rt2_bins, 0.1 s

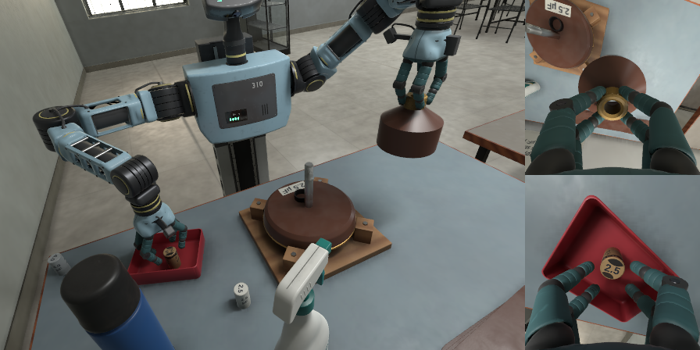R 416 -324 919, 0 0 -100, 43 -90 0, 47, tips 19 -32 131, 19 31 131, -19 27 131, -19 -27 131. L 508 260 1209, -1 0 -100, -33 94 0, 15, tips 19 15 130, 19 -16 130, -19 -16 130, -19 16 130. Base. Camera 958 -211 1459, -78 22 -58, 33 94 -9

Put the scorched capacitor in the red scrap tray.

0 128 128 128 128 128 128 160 128 128 128 128 128 128 128 128 128 128 128 128 128 128 128 128 128 128 255 128 128 128 128 128 128 128 128 128 128 128 128 128 128 128
